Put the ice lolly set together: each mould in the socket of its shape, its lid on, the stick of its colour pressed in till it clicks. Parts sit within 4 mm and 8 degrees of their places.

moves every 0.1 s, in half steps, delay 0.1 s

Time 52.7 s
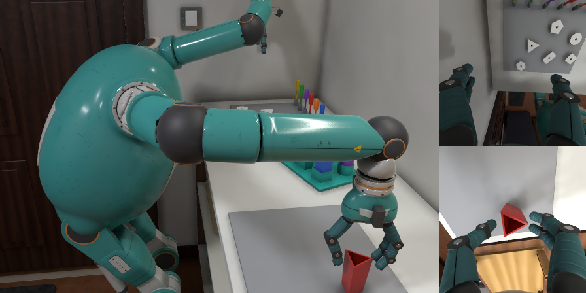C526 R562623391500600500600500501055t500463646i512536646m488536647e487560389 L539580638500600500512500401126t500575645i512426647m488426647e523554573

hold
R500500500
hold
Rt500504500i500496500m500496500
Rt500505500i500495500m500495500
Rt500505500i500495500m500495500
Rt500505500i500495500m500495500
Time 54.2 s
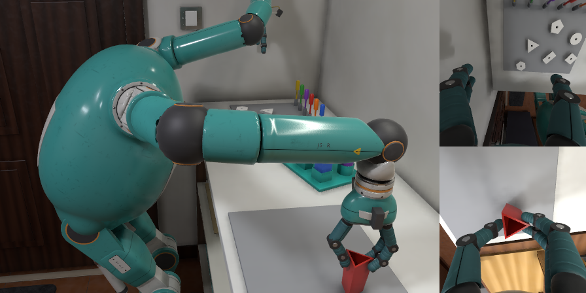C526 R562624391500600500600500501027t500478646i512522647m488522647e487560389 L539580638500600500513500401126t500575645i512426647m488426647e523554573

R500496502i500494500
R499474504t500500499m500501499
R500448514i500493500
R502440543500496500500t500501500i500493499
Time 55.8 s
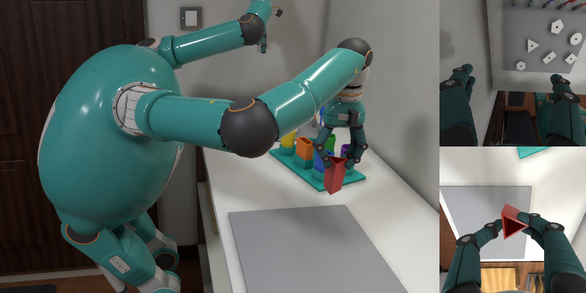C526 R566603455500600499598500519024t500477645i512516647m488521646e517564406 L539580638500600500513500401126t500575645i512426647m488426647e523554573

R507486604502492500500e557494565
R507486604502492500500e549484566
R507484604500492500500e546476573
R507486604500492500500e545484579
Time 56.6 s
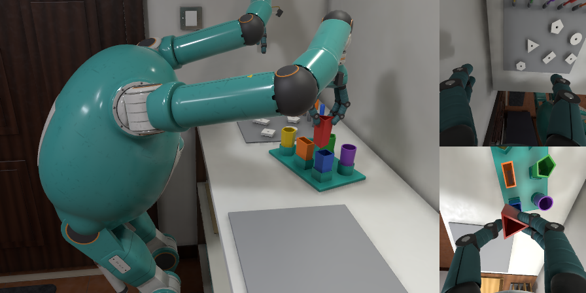C526 R570597501500600500595500532024t500477645i512516647m488521646e536556441 L539580638500600500512500401126t500575645i512426647m488426647e523554573

R507484606502492500500e518486598
R507484604502492500500
R507488604500492498500
R507510600500492498500t500508497m500494498
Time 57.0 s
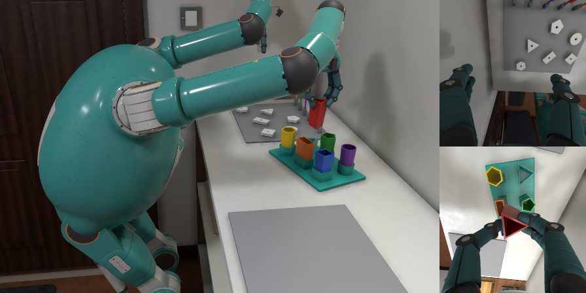C526 R571594524499600500593500537024t500477645i512516647m488521646e539553463 L539580638500600500513500401126t500575645i512426647m488426647e523554573

R507530592500492498500t500510497i500492497m500493498
R505560563500494498500t500511496i500491496m500492497
R503580533502494498500
R502576510t500509497i500492498m500494498
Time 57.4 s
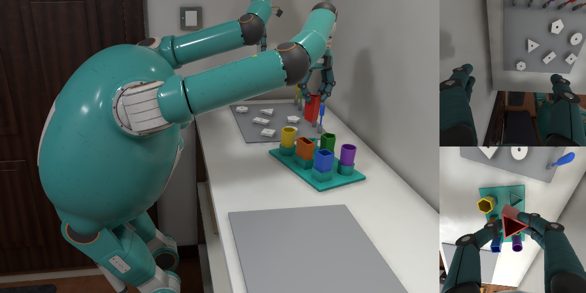C526 R572603541500600500591500542023t500477645i512516647m488520646e539560476 L539580638500600500513500401126t500575645i512426647m488426647e523554573

R502552502t500508498i500494499m500495499e507520495
R500526500500500500500i500493498
R498508500
hold
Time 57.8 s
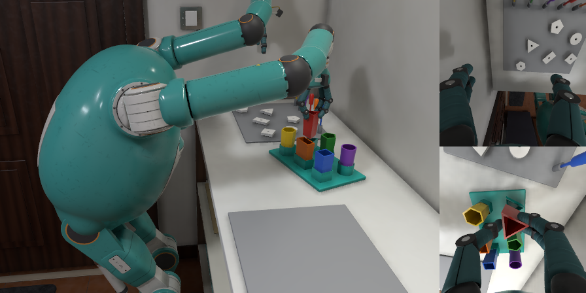C526 R573613542500600500590500543024t500477645i512516647m488521646e540563475 L539580638500600500512500401126t500575645i512426647m488426647e523554573

hold
hold
hold
R502508500502500498500
R506520503
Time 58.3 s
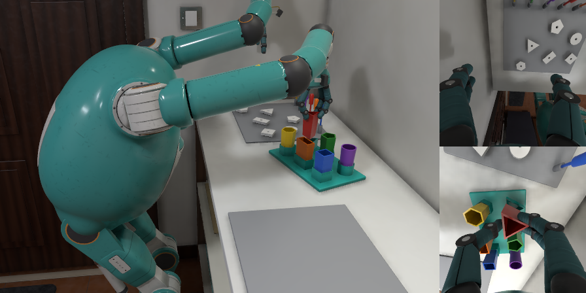C526 R573613542501600501590499543024t500477645i512516647m488521646e540563475 L539580638500600500513500401126t500575645i512426647m488426647e523554573

R504528503503500496500
R502530500505498497500
R500530498
R500528500
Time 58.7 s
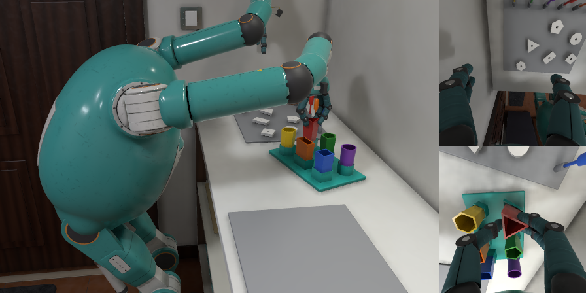C526 R573620542503600503590496544024t500477645i512516647m488521646e541567473 L539580638500600500513500401126t500575645i512426647m488426647e523554573

R500524502
R500518500
R500510500
hold
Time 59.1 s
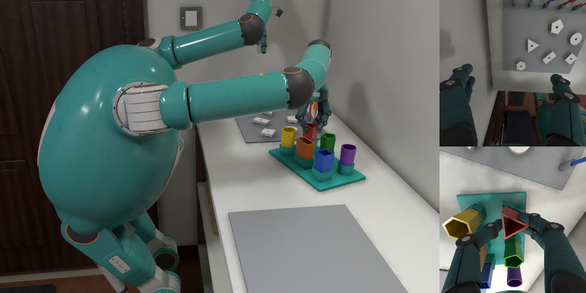C526 R573623543503600503590496544024t500477645i512516647m488521646e541569473 L539580638500600500513500401126t500575645i512426647m488426647e523554573

Rt500509497m500493498
Rt500510496i500492497
Rt500508497i500494498m500494498
R500502498t500503499i500498499m500498499
R500500498t500499500i500501500m500501500
Rt500498500i500502500m500502500
R500498500t500497500i500503500m500503500
Rt500496500i500504500m500505500
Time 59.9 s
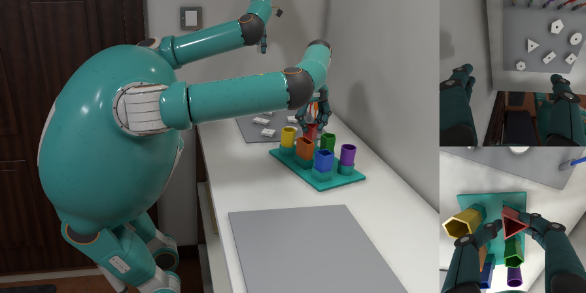C526 R573623542503600503590496544028t500475645i512518647m488523646e541569473 L539580638500600500513500401126t500575645i512426647m488426647e523554573

R500492500t500490500i500517499m500512500
R500464500t500493500i500515499
R500434500i500509499m500505500
R498412500i500502500
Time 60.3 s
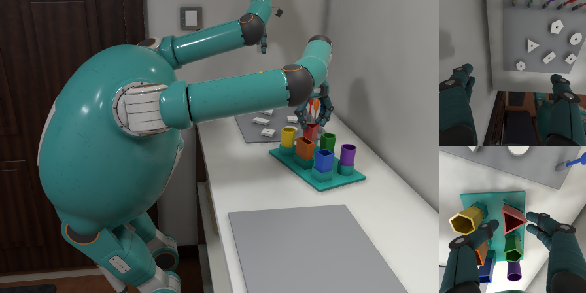C526 R573616542503600503590496544049t500467645i512532646m488533646e541565473 L539580638500600500512500401126t500575645i512426647m488426647e523554573

R495404493e489446506
R486412470e491446478
R478430442498500502500
R472460419
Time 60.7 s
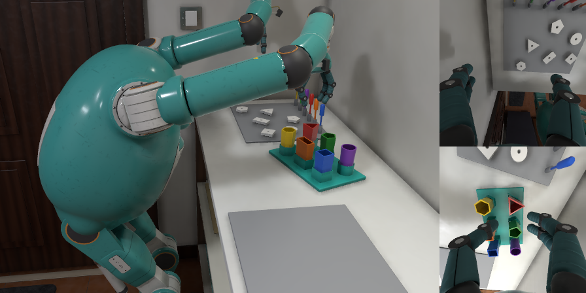C526 R570597536502600503590497544048t500467645i512532647m488533646e539555468 L539580638499600500513500401126t500575645i512426647m488426647e523554573

R465480408
R462494401
R462496401498500502500
R464496404e475494407
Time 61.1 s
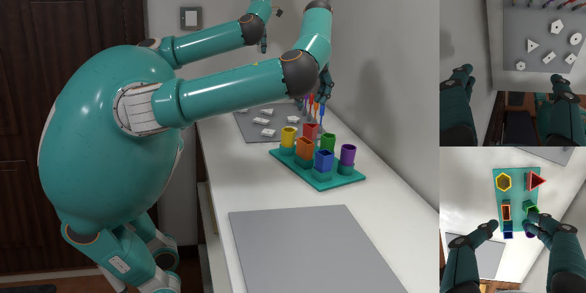C526 R562594515503600502590497544048t500467645i512532647m488533646e537555446 L539580638500600500512500401126t500575645i512426647m488426647e523554573

R464494404
R462494401497500504500
R462494399
R464494404
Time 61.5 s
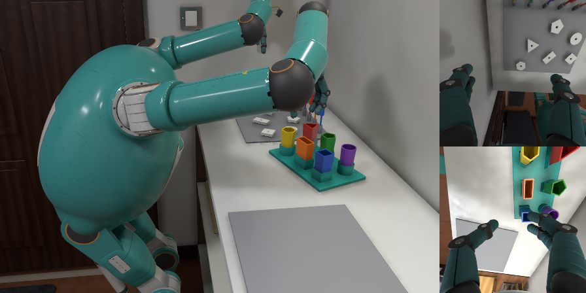C526 R554592494502600501590498544048t500467645i512532647m488533646e529554426 L539580638500600500513500401126t500575645i512426647m488426647e523554573

R462494403
R462494401498500502500
R463494406
R469494421497500504500
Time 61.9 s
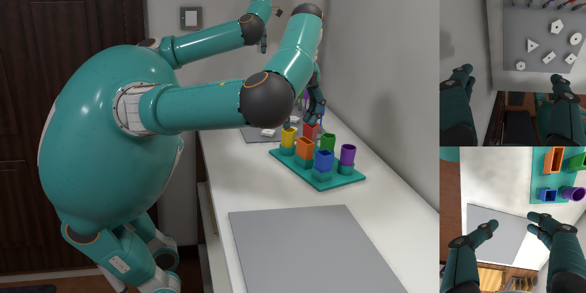C526 R546591472501600501590499544048t500467645i512532647m488533646e515555408 L539580638500600500513500401126t500575645i512426647m488426647e523554573

R477494440
R489498468
R498500490
hold
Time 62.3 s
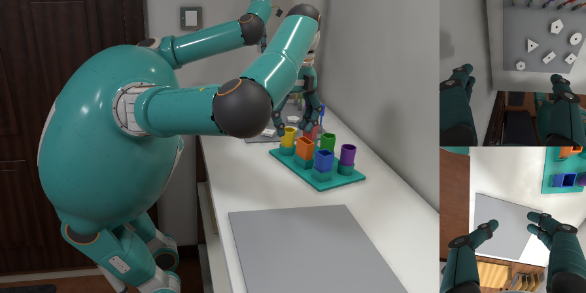C526 R543590464500600500590500544048t500467645i512532647m488533646e508555402 L539580638500600500513500401126t500575645i512426647m488426647e523554573

hold
B499500497
B498501489
B496502478
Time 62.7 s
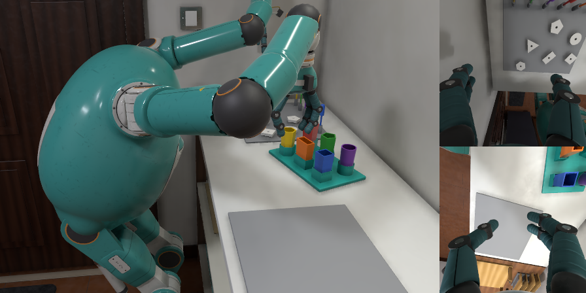C526 R542590463500600500590500543048t500467645i512532647m488533646e507555401 L540580636500600500511500401126t500575645i512426647m488426647e524554572

B494503467
B492504456
B491505446
B490505438
